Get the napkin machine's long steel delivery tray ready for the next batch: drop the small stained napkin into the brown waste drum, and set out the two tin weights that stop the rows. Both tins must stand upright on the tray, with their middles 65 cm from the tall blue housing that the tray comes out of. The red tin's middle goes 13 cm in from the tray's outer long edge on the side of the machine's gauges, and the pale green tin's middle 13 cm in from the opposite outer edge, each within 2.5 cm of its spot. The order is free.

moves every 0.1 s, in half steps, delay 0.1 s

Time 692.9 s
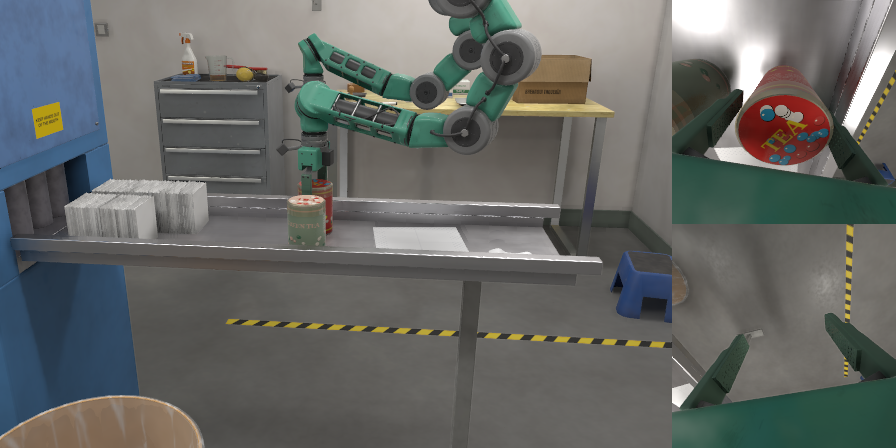C519 R480593733500600500510500599104e565555702 L485615617500600500528500596104e570560577

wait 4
L502500499
hold
hold
hold
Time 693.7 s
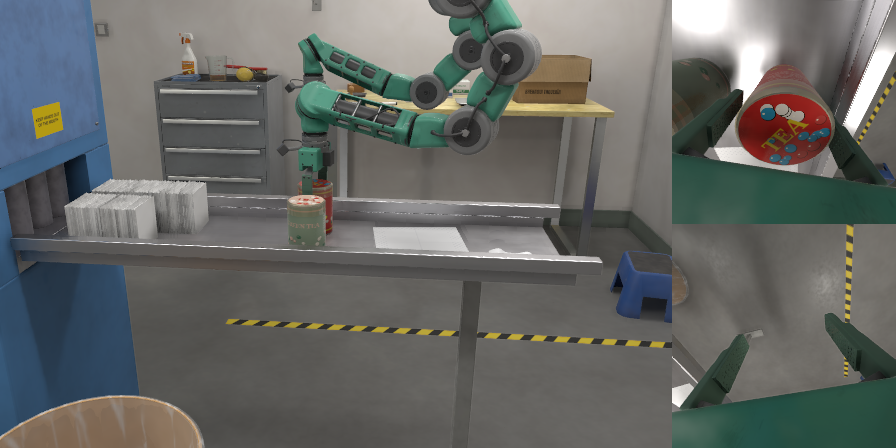C519 R480593733500600500510500599104e565555702 L485615617500600500528500596104e571560577

L500482500
L500458500
L498428501
L502408499
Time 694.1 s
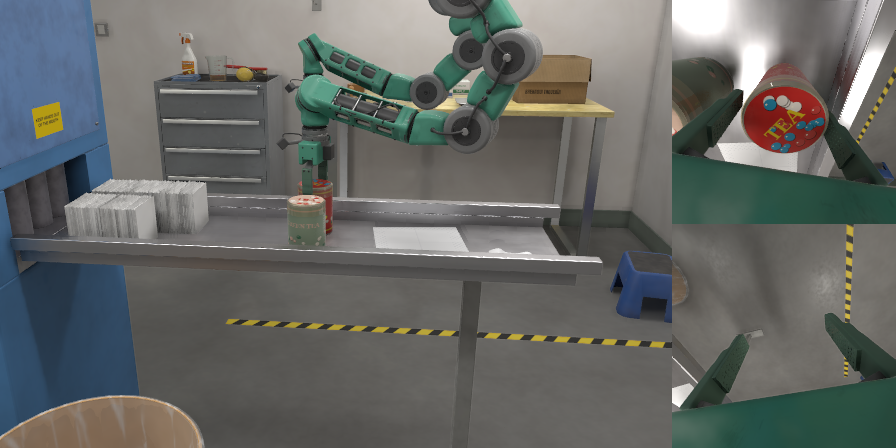C519 R480593733500600500510500599104e565555702 L485607617500600500528500596104e570558577

L513400496500502500500
L531406491500504500500
Re500502500 L562434483499506498500e544466477
L586460474499506498500
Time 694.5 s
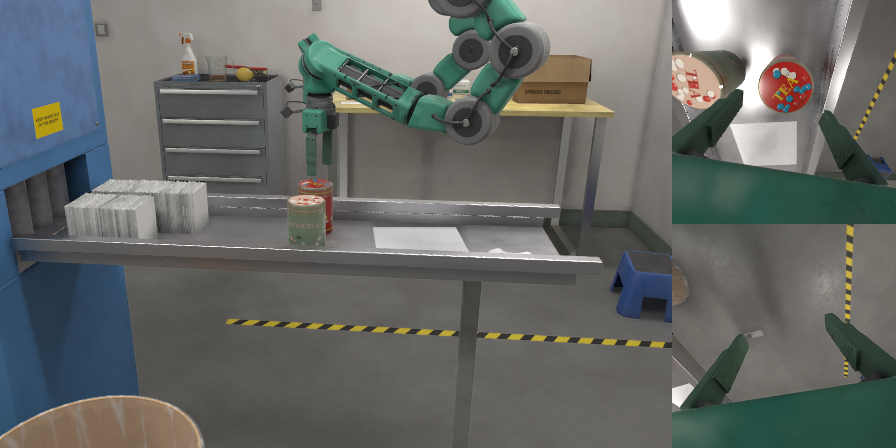C519 R480593733500600500510500599104e565555702 L491589615499600500531500595104e573553576

L602486470499506498500
L600498470499506498500e584496450
Re500498500 L580502476499506498500e565506459
L557502482
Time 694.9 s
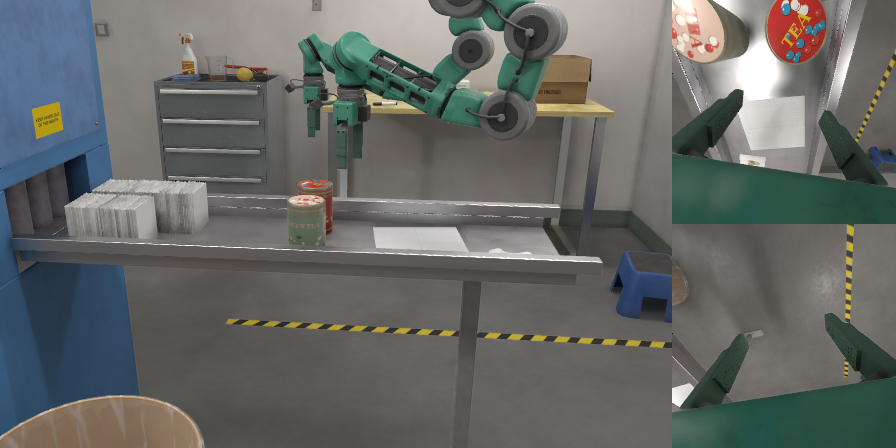C519 R480593733500600500510500599104e565556702 L510587610500600500535500594104e590551566

L529500492
L512502497
hold
hold
